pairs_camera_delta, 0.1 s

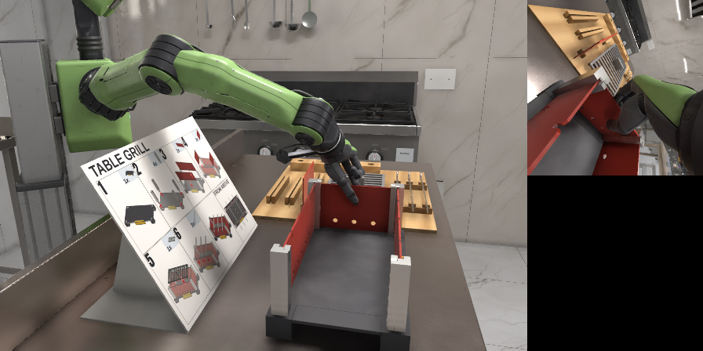R 190 41 974, 48 86 19, 21 -33 92, 21, tips 15 29 124, 24 65 126, 6 65 125, -10 40 66. Base. Camera 1318, -2 -95 -30

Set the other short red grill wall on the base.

position x=+0 y=-6 z=-2 rotation rx=+0.0 ry=+0.0 rz=-0.1 grip=+1 thumb thumb_x=+0 thumb_y=+0 thumb_z=+0 index index_x=+0 index_y=+0 index_z=+0 middle middle_x=+0 middle_y=+0 middle_z=+0 ring ring_x=+0 ring_y=+0 ring_z=+0 | base forward=+0 left=+0 turn_left=+0.0
